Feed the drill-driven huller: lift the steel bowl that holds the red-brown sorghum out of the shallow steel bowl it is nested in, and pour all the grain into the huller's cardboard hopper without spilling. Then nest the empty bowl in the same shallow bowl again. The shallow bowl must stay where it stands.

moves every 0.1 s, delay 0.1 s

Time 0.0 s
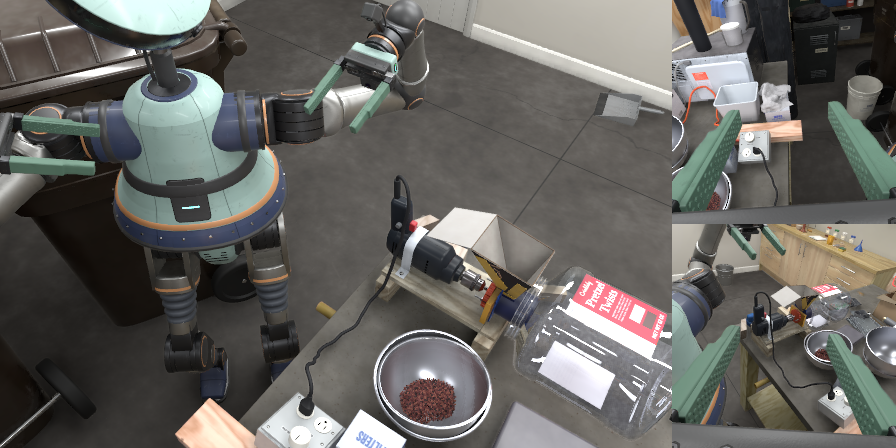C549 R418624393594528521523494403080e338674381 L501633422446530421418504558080e543676504

hold
L501500496501500500500
L504500491503499499500
L508499482505497497500
L512498473508496496500
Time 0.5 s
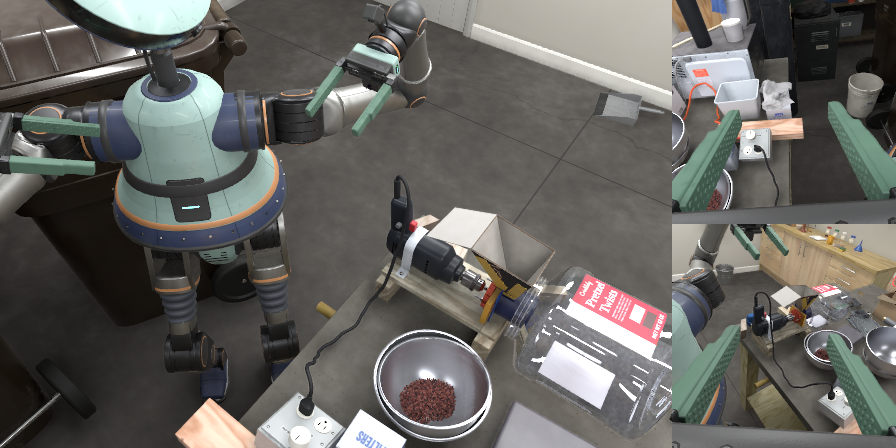C549 R418624393594528521523494403080e338674381 L502633420447532422418503557080e544674503

L515497466511494495500
L519496461513492493500
L519495462513491492500
L519495466513490493500
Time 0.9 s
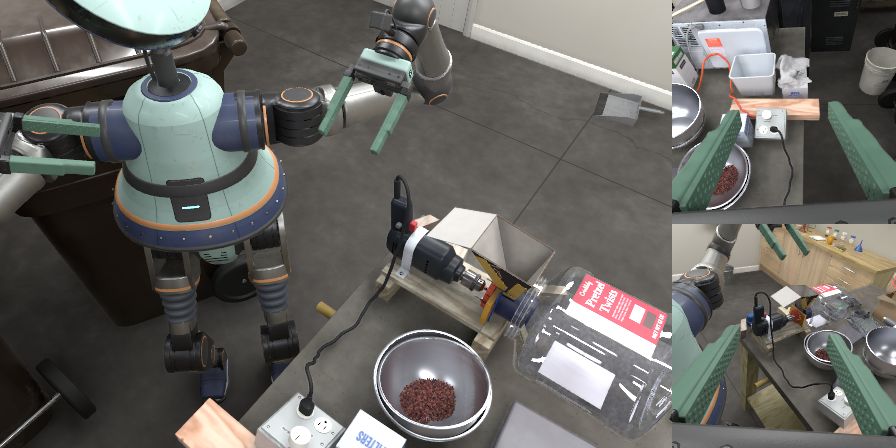C549 R418624393594528521523494403080e338674381 L509632404458551425413501549080e553661489

L518495472512488493500e507489408
L516495477512487492500e497484425
L513495483511486491500e492477451
L510497488510486492500e493476478
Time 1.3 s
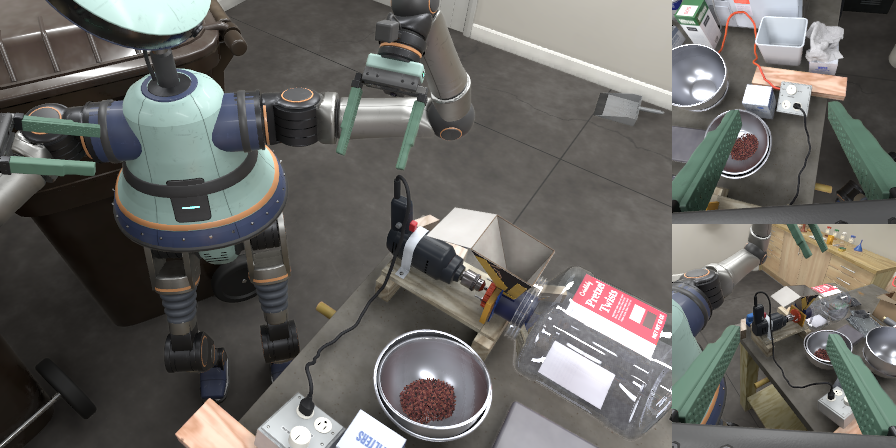C549 R418624393594528521523494403080e338674381 L516630393477568430406503534080e557655453

L510500491509485492500e494472498
L509504494507484493500e496476508
L507507495506483494500e496478510
L506512495506483494500e496481508
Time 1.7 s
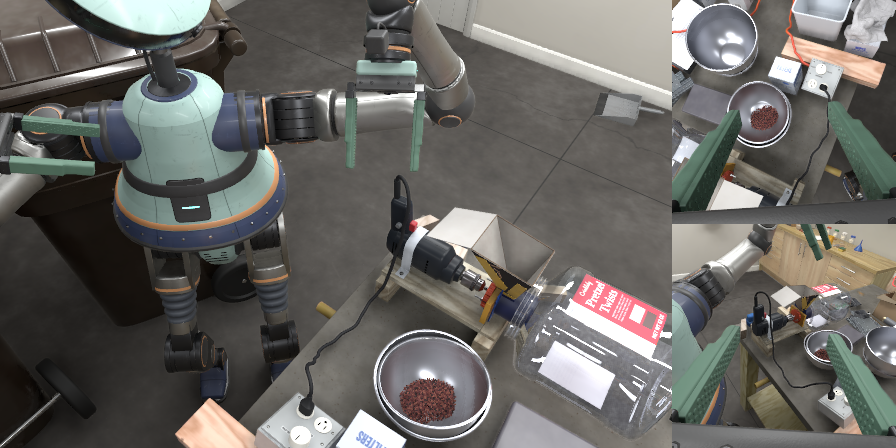C549 R418624393594528521523494403080e338674381 L520630389500578437401510512080e555644448

L505517495505482495497e496486504
L503522493504482496500e496491499
L503527491503481497492e497494497
L502532487502481498500e497494496
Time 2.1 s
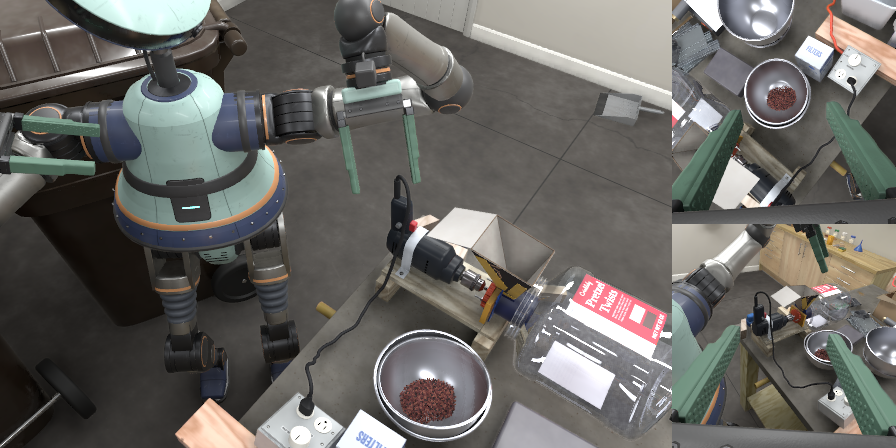C549 R418624393594528521523494403080e338674381 L522638386521581446402517487073e553637450

L501537484501481498492e497494494
L501542480500481499500e496498488
L501546476500481501494e496502482
L501547473499482502500e495504477
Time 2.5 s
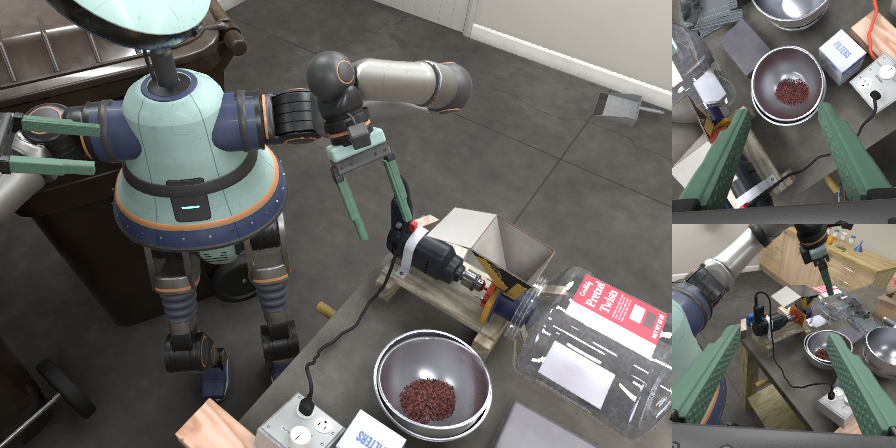C549 R418624393594528521523494403080e338674381 L523655379538581455411519459058e552635447

L502546471498483502494e495504476
L502547470497484502500e493506474
L502546469497485502495e492507474
L503546468497486502500
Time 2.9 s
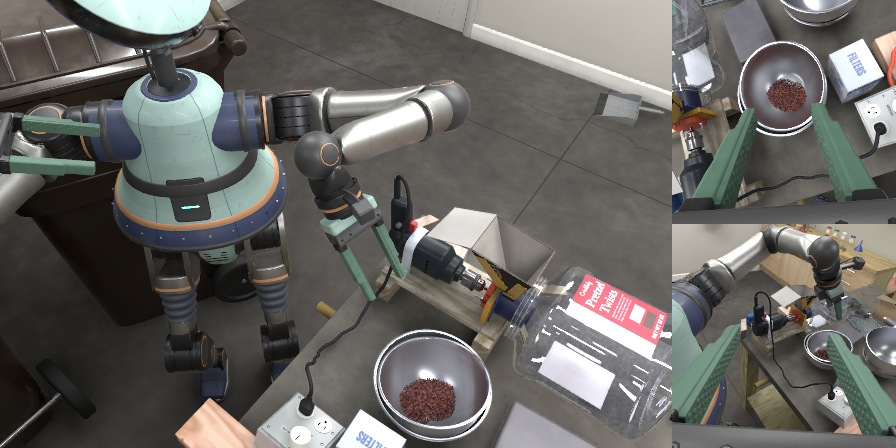C549 R418624393594528521523494403080e338674381 L524675366546581464423516438046e549637436

L504545468497486503494
L504544468496486503500
L505544467495486504494
L507544467494486504500
